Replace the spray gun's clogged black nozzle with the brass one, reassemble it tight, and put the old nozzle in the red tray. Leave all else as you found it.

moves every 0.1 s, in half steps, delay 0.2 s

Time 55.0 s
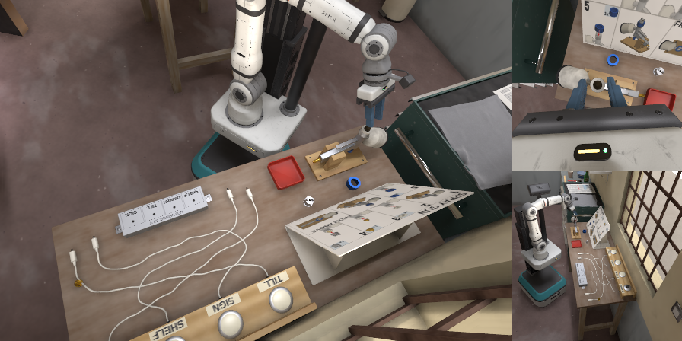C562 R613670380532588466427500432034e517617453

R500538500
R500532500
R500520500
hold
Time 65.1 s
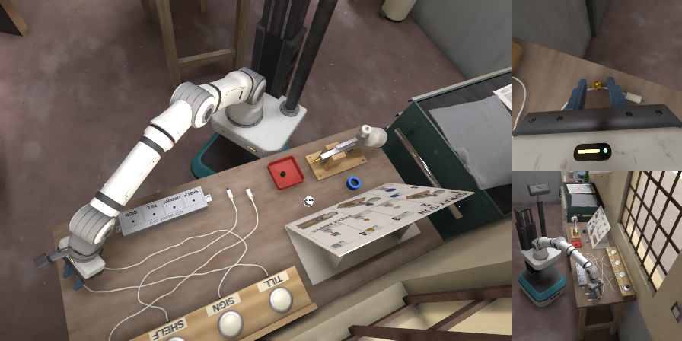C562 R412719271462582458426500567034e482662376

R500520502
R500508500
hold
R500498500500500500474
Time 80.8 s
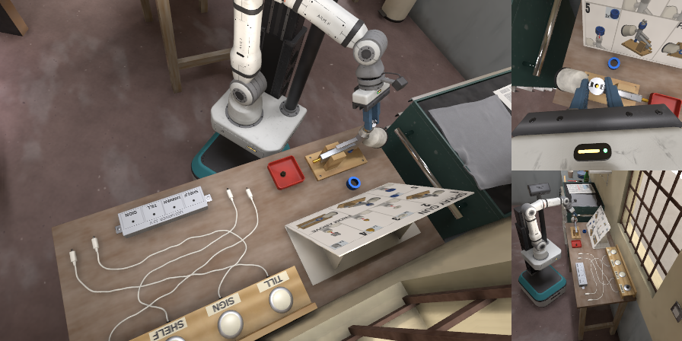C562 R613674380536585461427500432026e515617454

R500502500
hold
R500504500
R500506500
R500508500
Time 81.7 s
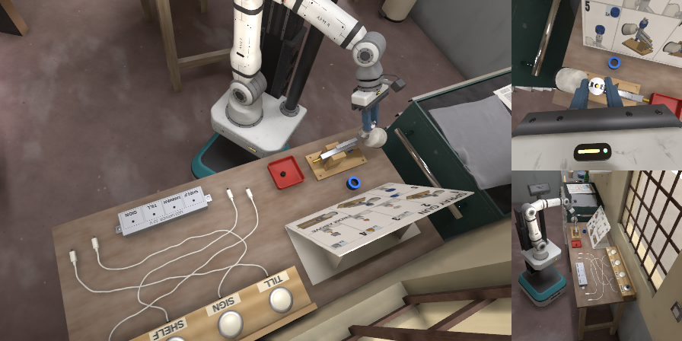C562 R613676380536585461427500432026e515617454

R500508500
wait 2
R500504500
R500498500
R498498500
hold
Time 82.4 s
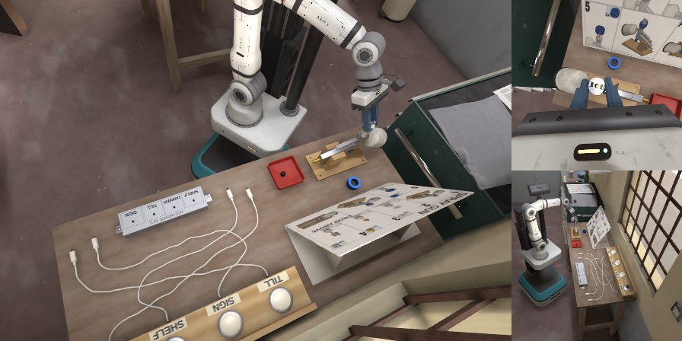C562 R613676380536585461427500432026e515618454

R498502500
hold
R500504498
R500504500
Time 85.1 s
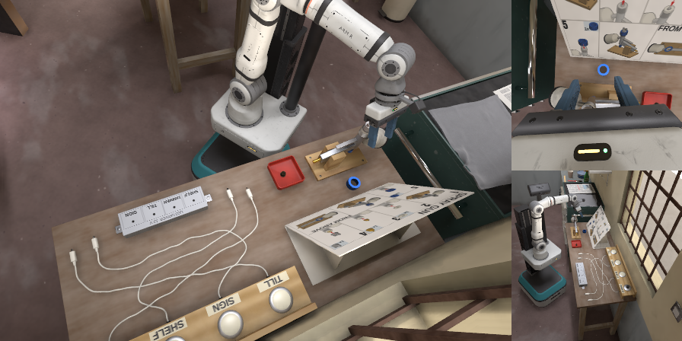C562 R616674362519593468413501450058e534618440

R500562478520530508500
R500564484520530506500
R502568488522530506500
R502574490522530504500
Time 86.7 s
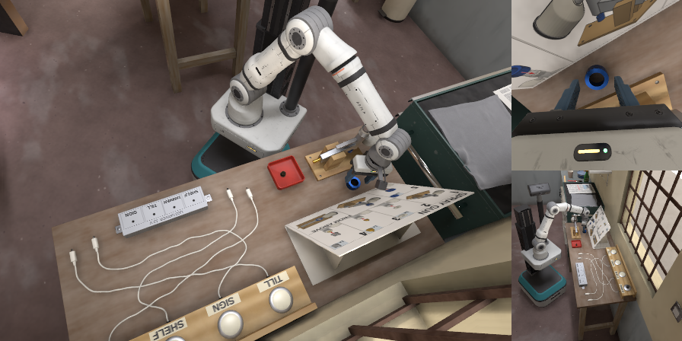C562 R616718355500600500400500500058e555627417

R502536502
R500536502
R500524500
R500512500
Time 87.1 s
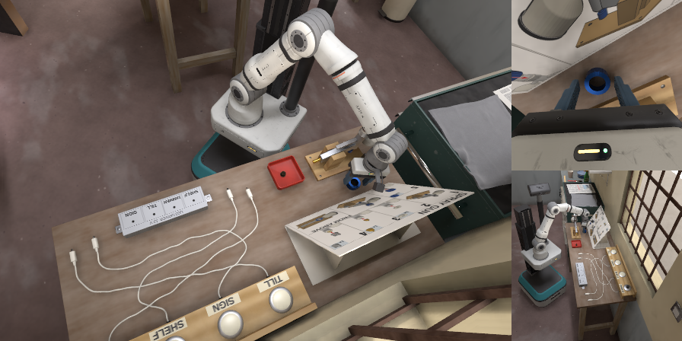C562 R616724355500600500400500500058e556628416

hold
hold
R500498500500500500474
hold
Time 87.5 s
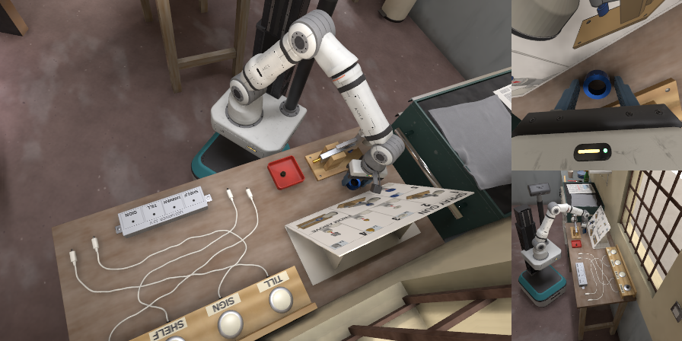C562 R616725355500600500400500500058e556628415

hold
hold
hold
hold
hold
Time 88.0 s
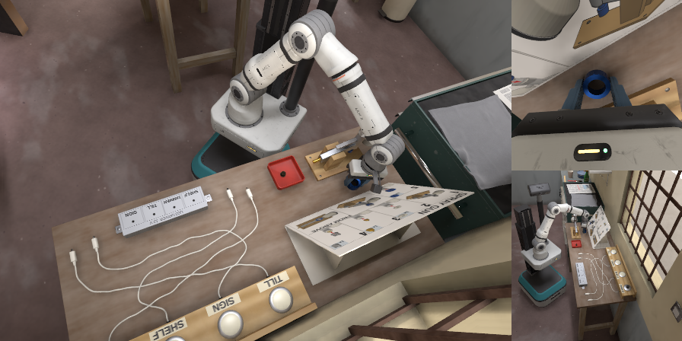C562 R616725355500600500400500500042e556628415

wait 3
R500484500
R500464500
R498436500500496500500
R498416502500492500500
R498402504500486500500
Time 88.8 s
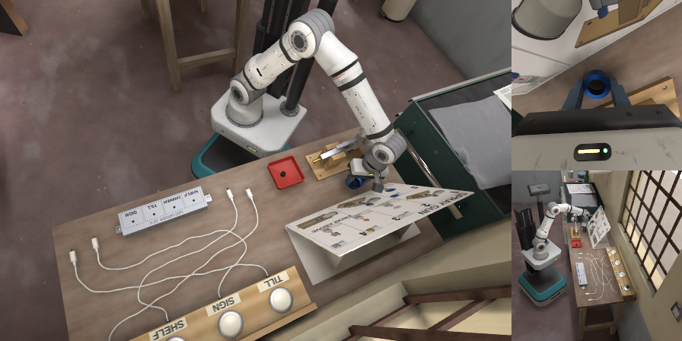C562 R616720355500600500400500500042e555627417

R498394506500480500500
R498392510500472500500
R498390512500468502500
R498394518500464502500
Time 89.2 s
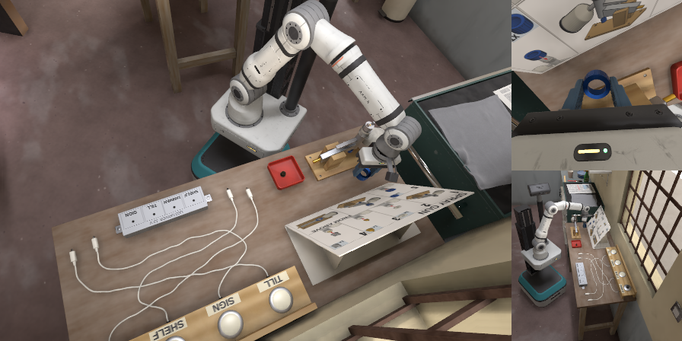C562 R616700356500600500401500489042e551624421

R496396522500464500500
R495400534500464500500
R493404544500464500500
R491422562502468502500
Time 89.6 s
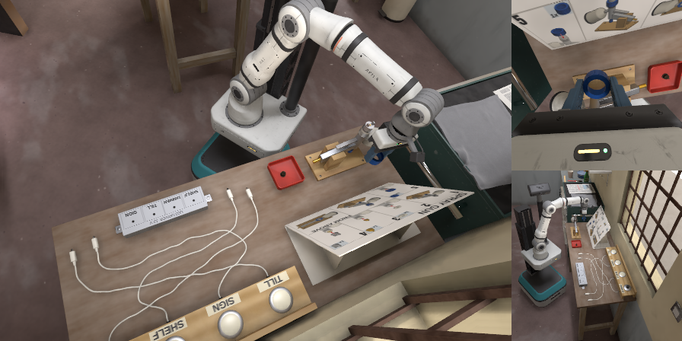C562 R616678360500600500407500464042e548623425

R488444576502474502500
R490474578500482500500
R491500570500486500500
R493532546
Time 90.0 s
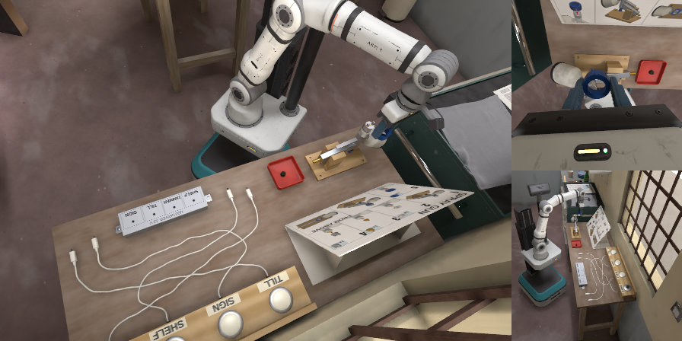C562 R613664375500600500417500444042e542620433

R496554524502496500500
R498554508
R500538502
R500520500
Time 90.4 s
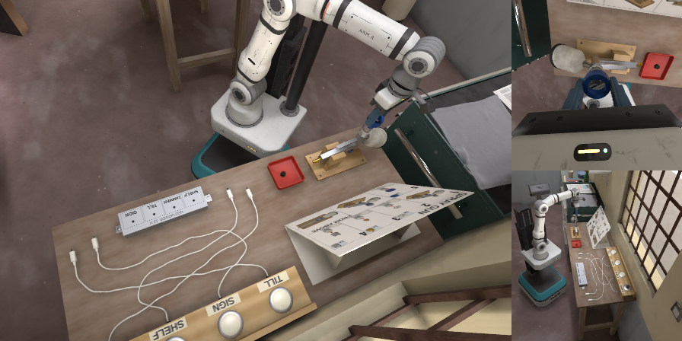C562 R612671381500600500419500441042e538618437

hold
R500500500
hold
hold
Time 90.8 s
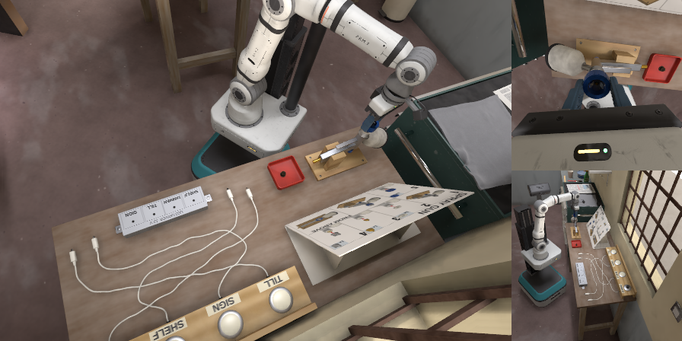C562 R612675382500600500419500441042e538618438

R500502500
R500504500
R500506500
R500508500
R500510500
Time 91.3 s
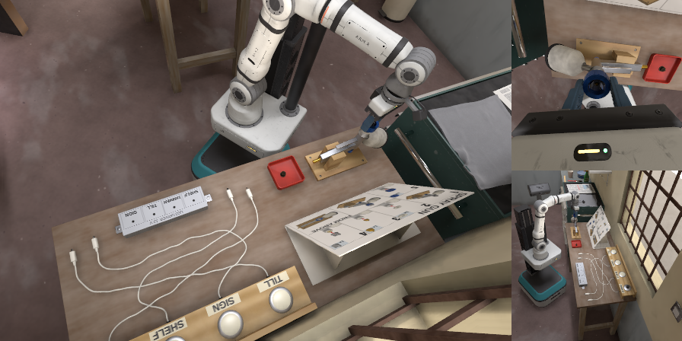C562 R612676382500600500419500441042e538618437

R500512500
R500512500
R500512500
R500510500
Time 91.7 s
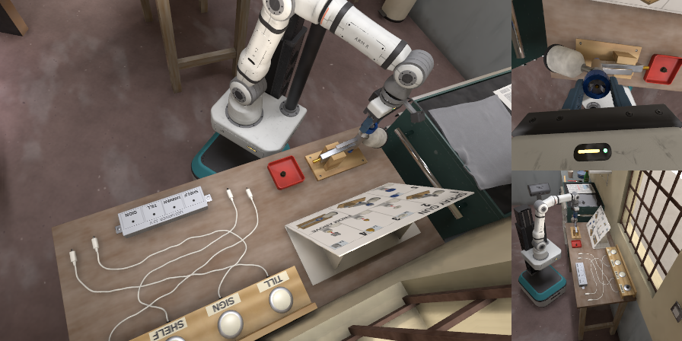C562 R612678382500600500419500441042e538618437

R500510500
hold
hold
hold
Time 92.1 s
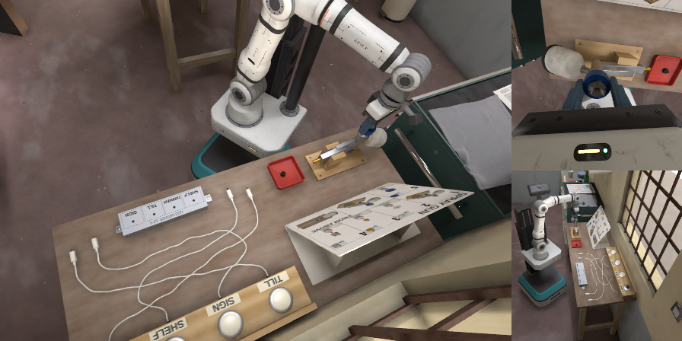C562 R612680382500600500419500441042e538618437

R500502500
R500504500
R500506500
R500504500500504500500
R502502500500522500500
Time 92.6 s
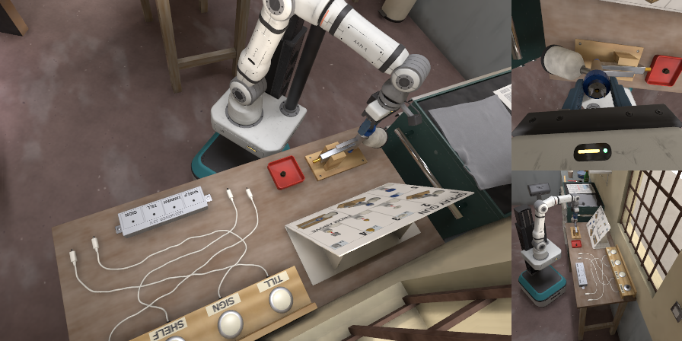C562 R612681382500600500419500441042e538618437

R502502500500548500500
R502502500500578500500
R500502500500602498500
R500502500500614498500
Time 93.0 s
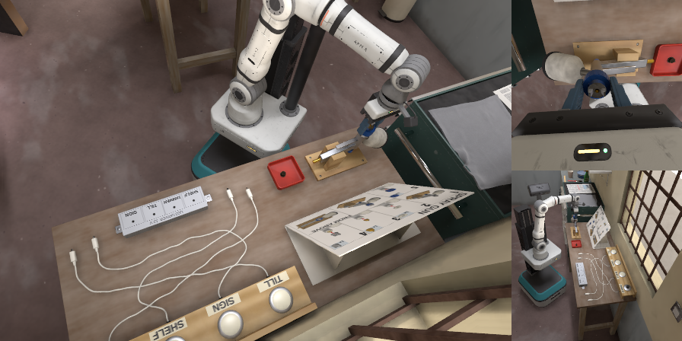C562 R612681382500600500405500468042e538619437

R500502500500618498500
R500502500500618498500
R500502500500618496500
R500502500500618496500
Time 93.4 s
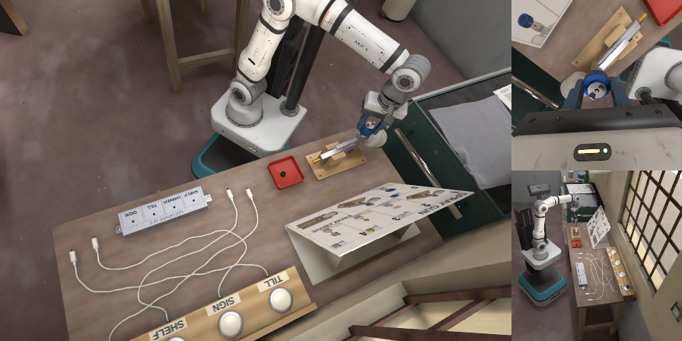C562 R613681382499600500411499546042e538619437

R500502500500618498500
R498502500500618498500
R498502500500618498500
R498502500500620498500
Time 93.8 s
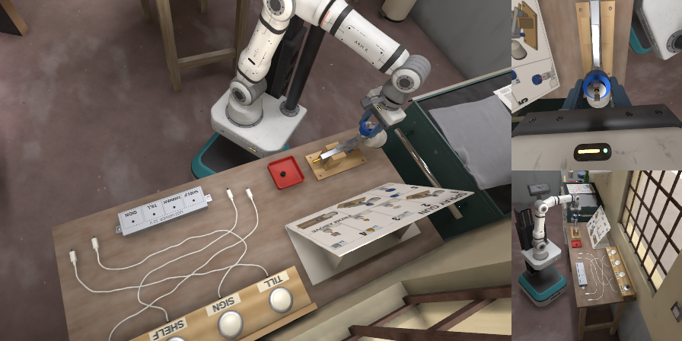C562 R613681381500600500474500596042e538619437

R498502500500618498500
R498502502500618498500
R498502502500618498500
R498502502502618498500
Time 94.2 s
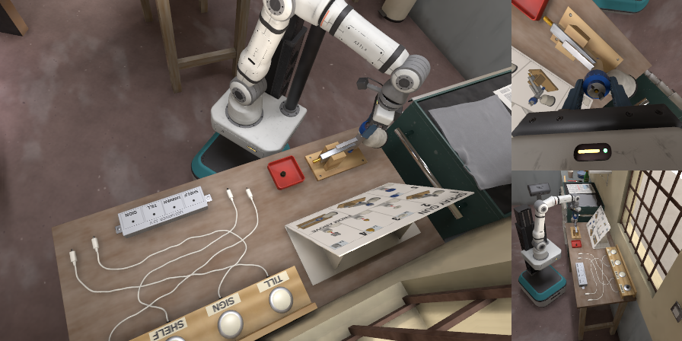C562 R613681381500600500553500585042e538618437

R498502502502618498500
R500502502502618498500
R500502502502618498500
R500502502502618496500
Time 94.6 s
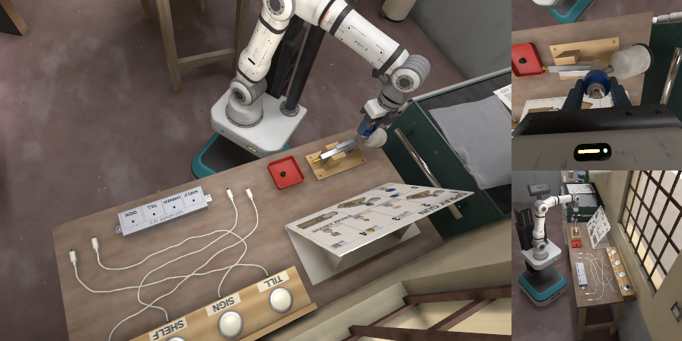C562 R612681381499600500600501509042e538619437

R500502502500618496500
R500502502500618496500
R502502502500618496500
R502502502500618496500
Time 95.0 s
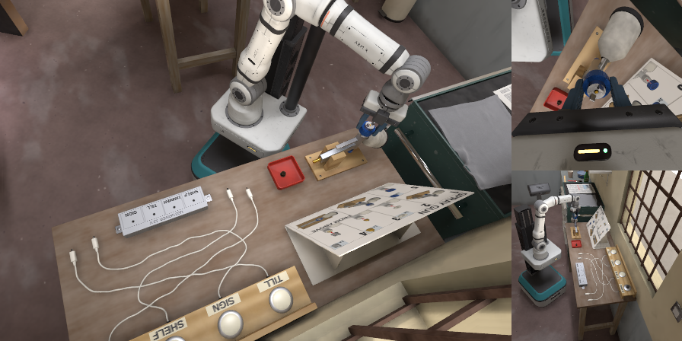C562 R612681381499600500581501441042e539619437

R502502502500614496500
R502502502498596498500
R502502502498572498500
R502502502498540498500
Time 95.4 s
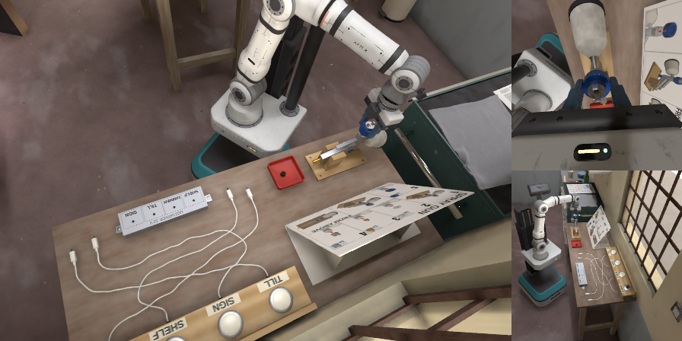C562 R612681381500600501511501401042e538619437

hold
hold
R502502500500500500500
hold
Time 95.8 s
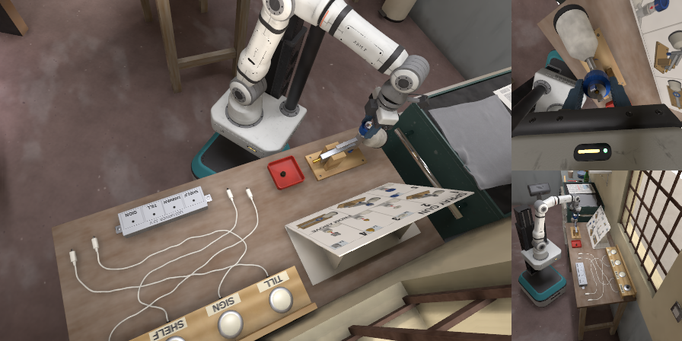C562 R612681381500600500500500400042e538618437

hold
R500500500
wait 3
R500500500500500500514
R500500500500500500510
hold
hold
R500500500500498500500
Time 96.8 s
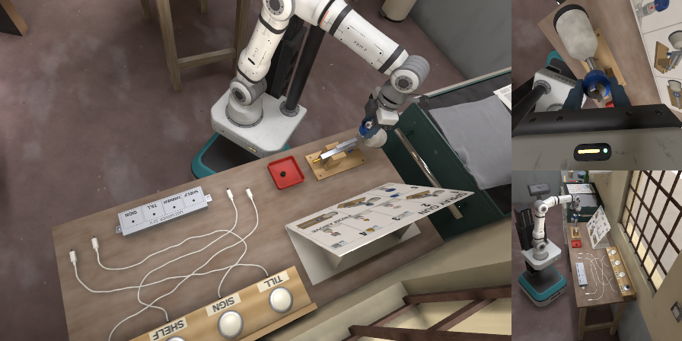C562 R612681381500600500500500400052e538618437

R500500500500480500500
R502500500498458500500
R502500500498426500500
R500500502500398502500
